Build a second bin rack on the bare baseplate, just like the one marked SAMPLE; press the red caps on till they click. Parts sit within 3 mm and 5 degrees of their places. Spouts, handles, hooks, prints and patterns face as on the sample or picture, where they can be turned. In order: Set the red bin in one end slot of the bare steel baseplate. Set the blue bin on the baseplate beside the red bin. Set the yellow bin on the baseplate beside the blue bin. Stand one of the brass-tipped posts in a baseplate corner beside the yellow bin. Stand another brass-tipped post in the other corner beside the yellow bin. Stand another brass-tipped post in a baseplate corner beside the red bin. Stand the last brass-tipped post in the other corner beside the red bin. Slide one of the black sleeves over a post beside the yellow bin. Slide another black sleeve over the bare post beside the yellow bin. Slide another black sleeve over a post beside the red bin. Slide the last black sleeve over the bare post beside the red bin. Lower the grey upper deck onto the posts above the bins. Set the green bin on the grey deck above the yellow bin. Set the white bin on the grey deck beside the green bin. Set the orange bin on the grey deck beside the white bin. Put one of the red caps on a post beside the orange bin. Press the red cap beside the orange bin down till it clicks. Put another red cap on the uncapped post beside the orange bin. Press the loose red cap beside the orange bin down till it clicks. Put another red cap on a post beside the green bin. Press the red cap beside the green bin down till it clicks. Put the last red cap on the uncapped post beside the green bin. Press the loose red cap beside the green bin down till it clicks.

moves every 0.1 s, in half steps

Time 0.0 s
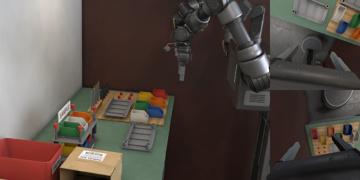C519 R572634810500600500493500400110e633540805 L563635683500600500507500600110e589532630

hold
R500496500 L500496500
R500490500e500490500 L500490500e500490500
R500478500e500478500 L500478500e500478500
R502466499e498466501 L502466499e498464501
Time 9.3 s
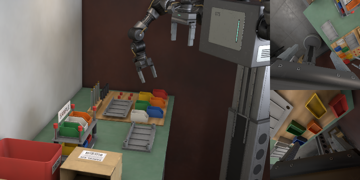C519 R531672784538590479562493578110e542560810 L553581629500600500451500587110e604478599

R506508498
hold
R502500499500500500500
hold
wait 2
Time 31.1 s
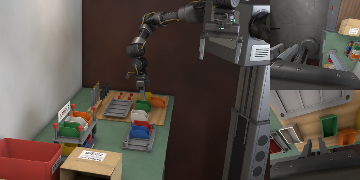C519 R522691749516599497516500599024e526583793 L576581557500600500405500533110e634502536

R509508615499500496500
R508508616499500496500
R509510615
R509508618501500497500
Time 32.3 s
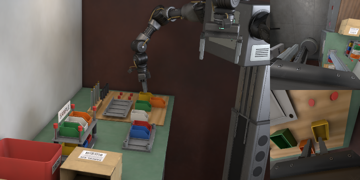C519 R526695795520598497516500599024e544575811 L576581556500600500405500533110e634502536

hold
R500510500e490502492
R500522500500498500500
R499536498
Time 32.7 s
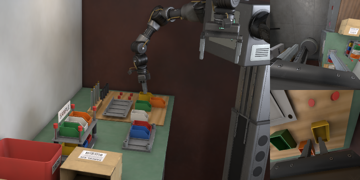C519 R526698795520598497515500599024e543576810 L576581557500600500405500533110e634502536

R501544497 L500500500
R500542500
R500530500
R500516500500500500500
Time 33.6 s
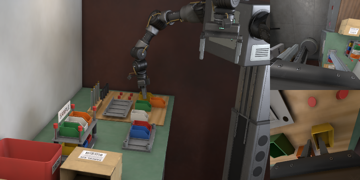C519 R526705794521598497515500599018e540582806 L576581557500600500405500533110e634502536

hold
hold
hold
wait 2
R500480500
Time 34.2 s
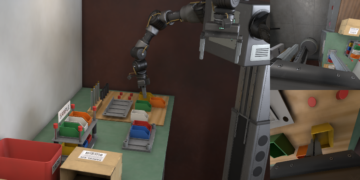C519 R526705794521598497515500599002e540582806 L576581557500600500405500533110e634502536

R502454499
R502422492
R503404476
R506410445
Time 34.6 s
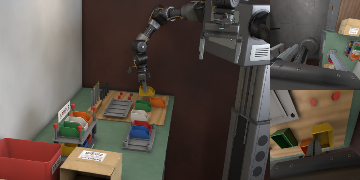C519 R526692793520598497515500599002e544574811 L576581557500600500405500533110e634502536

R511432414
R512464392
R512486380
R510496378e448520456
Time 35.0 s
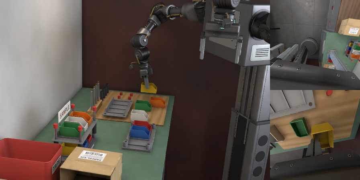C519 R528683773520598497515500599002e542573810 L576581557500600500405500533110e634502536

R509498379
R507498381
R506498379
R503498378
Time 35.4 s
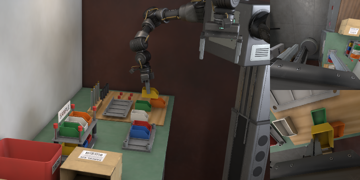C519 R529682749521598497515500599002e530578798 L576581557500600500405500533110e634502536

R500498381
R497498380
R496496379
R493496378e449520394
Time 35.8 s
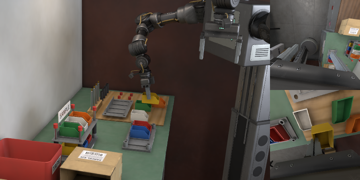C519 R528682725521598497515500599002e518585780 L576581557500600500405500533110e634502536

R491498382e454514391
R488498381
R485498381
R483496380
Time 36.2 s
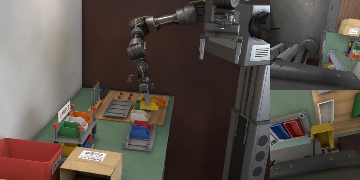C519 R525682701521598497515500599002e509588758 L576581557500600500405500533110e634502536

R482498383
R479496383
R478498384
R474498382
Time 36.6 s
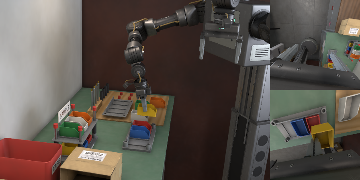C519 R521681678521598497515500599002e507589735 L576581557500600500405500533110e634502536

R472498383
R471502384
R470510390
R471538403
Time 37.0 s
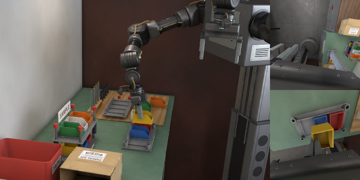C519 R514682654521598497515500599002e509589711 L576581557500600500405500533110e634502536

R478562423
R487570453
R492558481
R496534498
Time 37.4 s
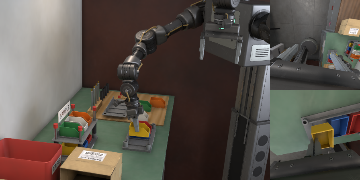C519 R511694643521598497515500599002e518595693 L576581556500600500405500533110e634502536

R499514503
hold
R499500503
hold
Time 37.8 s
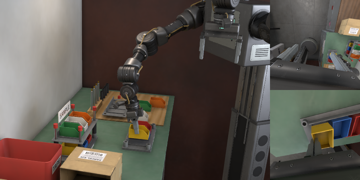C519 R511696643521598497515500599002e519596693 L576581557500600500405500533110e634502536

R500506500
R499516503
R499528503
R498536501
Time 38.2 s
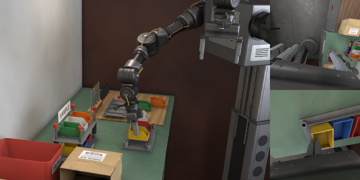C519 R511698644521598497515500599002e521598692 L576581557500600500405500533110e634502536

R497536499
R497528499
R500518500
hold
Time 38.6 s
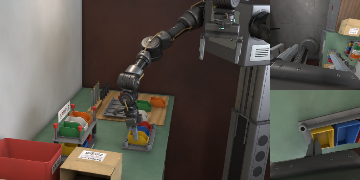C519 R511704644521598497515500599002e525601687 L576581556500600500405500533110e634502536

hold
hold
hold
R498500501500502500515
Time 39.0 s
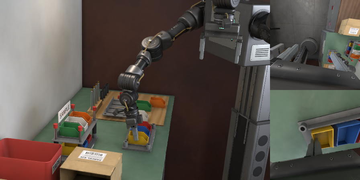C519 R511704644521598497515500599002e525601687 L576581557500600500405500533110e634502536

hold
hold
R501500502
hold
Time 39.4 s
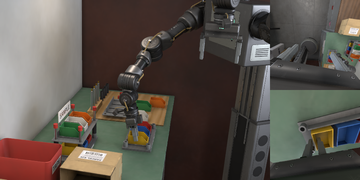C519 R510704644521598497516500599017e525601687 L576581557500600500405500533110e634502536

hold
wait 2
R500482500
R498458501
R495426506
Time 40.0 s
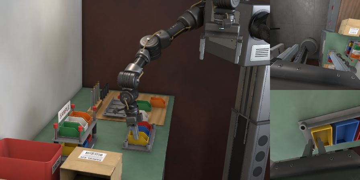C519 R510701644521598497516500599017e522599690 L576581556500600500405500533110e634502536

R490408517499498503513e440440557
R470410541501496504500
R451428566502496506500
R438454587502496506500
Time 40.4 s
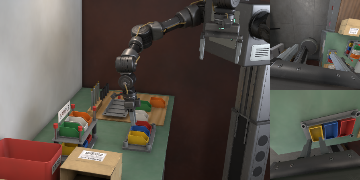C519 R505684651517598497514500599030e511588704 L576581556500600500405500533110e634502536

R432468591500496507500
R430478595501496509500
R431480594501496509500
R431480594501494509500
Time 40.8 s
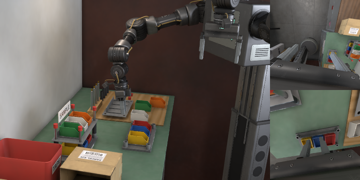C519 R492679670512599498511500599030e505582720 L576581557500600500405500533110e634502536

R430480592501494509500
R429482593501496509500
R429482593501496509500
R430482595500496510500
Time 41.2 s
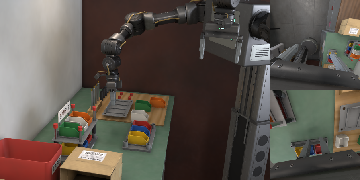C519 R478675689506600499508500600030e503578734 L576581556500600500405500533110e634502536

R430480592501494512500
R431480594501494512500
R430480595501496509500e500476549
R429480593501496509500e502474542
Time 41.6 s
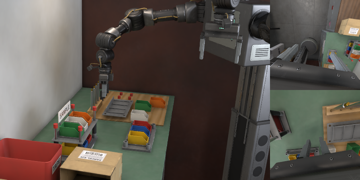C519 R464671708499600500504500600030e503573746 L576581557500600500405500533110e634502536

R430480592500496510500
R432482591500496510500
R433490590500496510500
R449498570501496509500
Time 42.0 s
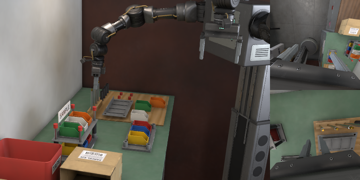C519 R451668727492600500501501600030e504570753 L576581557500600500405500533110e634502536

R464506547
R482508523
hold
hold
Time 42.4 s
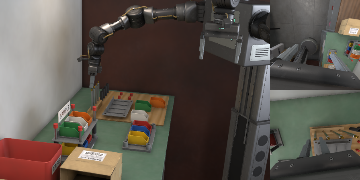C519 R446669733490600500500500600030e504572753 L576581557500600500405500533110e634502536

hold
hold
R501514502
R501532502498498501500
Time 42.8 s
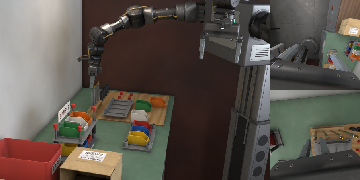C519 R446669733490599500500500600030e504572753 L576581557500600500405500533110e634502536

R502550499
R500558500
R500552500
R500538500501500502500
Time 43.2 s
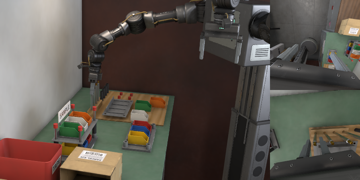C519 R446680733490599499499501600030e505580749 L576581557500600500405500533110e634502536

R500520500
hold
hold
R500498500500500500470
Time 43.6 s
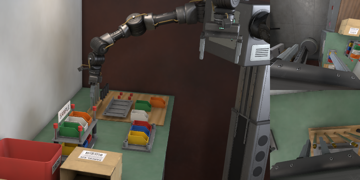C519 R446683733489599500499500600030e505582748 L576581557500600500405500533110e634502536

hold
hold
hold
hold
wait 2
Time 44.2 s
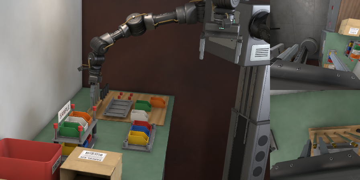C519 R446683733489599500499500600019e505581748 L576581557500600500405500533110e634502536

hold
hold
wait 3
R500482500
R500462500
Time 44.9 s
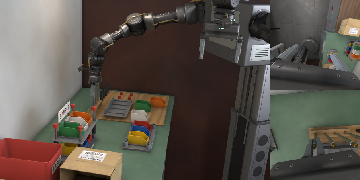C519 R446682733489599500499500600011e505581748 L576581557500600500405500533110e634502536

R500438500
R505430494
R523446462500494500500
R542476427500488500500
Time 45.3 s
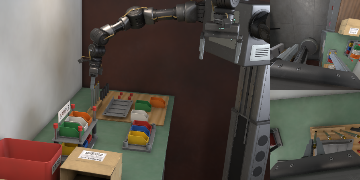C519 R448670731489599500498500600011e505572754 L576581557500600500405500533110e634502536

R555496404499486498500
R556500398499486498500
R557502400500486500500e493496466
R557502400500484500500e491494452
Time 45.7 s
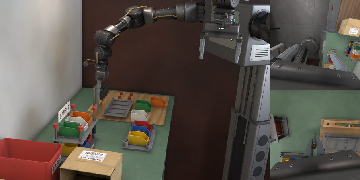C519 R458670711489599499488500599011e504571750 L576581556500600500405500533110e634502536

R556500402500484500500e494500453
R556500402499484498500e495506447
R559504403500486500500e497508443
R555502401500486500500
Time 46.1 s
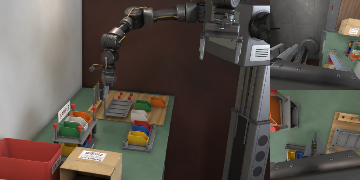C519 R469670691489599497478500597011e502572739 L576581557500600500405500533110e634502536

R556502402500484500500
R557502400499484498500
R558502401500486500500
R556502402500486500500
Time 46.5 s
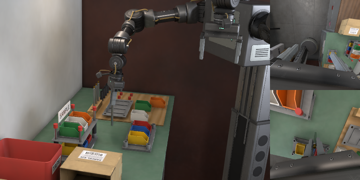C519 R480671671490599496468500595011e503574725 L576581557500600500405500533110e634502536

R556500402500484500500
R556500402500484500500
R555502404500486500500
R553502407500486500500
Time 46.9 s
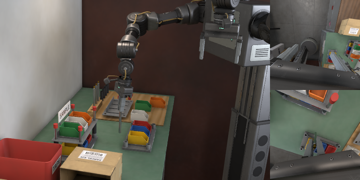C519 R491671651490599496458500591011e506575708 L576581557500600500405500533110e634502536

R544502426498488501500
R531500449498492501500
R515500475
R504498492
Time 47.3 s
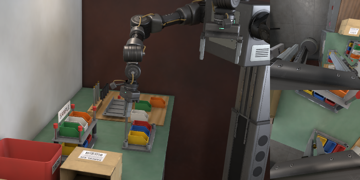C519 R497672639490599495452500588011e510577697 L576581556500600500405500533110e634502536

hold
hold
hold
R500510500
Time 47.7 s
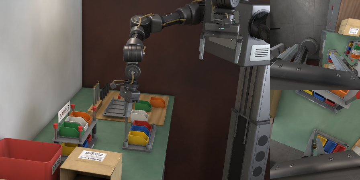C519 R497672639490599494453500588011e510577697 L576581557500600500405500533110e634502536

R500522500
R501534502
R501536502
R501536502
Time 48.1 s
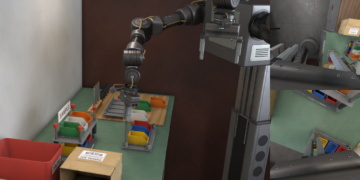C519 R497678639490599495453500588011e511580697 L576581557500600500405500533110e634502536

R500530500
R500518500
R500506500
hold
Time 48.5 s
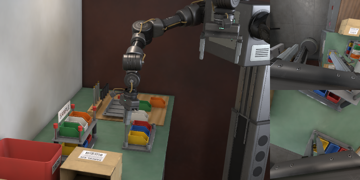C519 R497682639490599495453500588011e513583696 L576581556500600500405500533110e634502536

hold
R501500502500500500515
hold
hold
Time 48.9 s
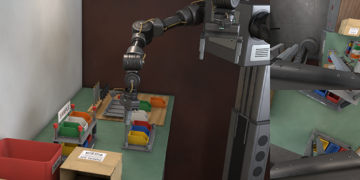C519 R497682639490599494453500588018e512583696 L576581557500600500405500533110e634502536

R500500500
hold
hold
hold
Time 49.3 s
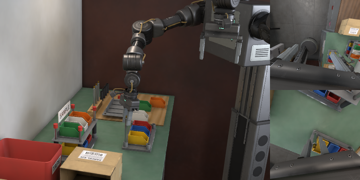C519 R497682639490599495453500588026e513583696 L576581557500600500405500533110e634502536

hold
hold
R500480500
R500458500e489466505
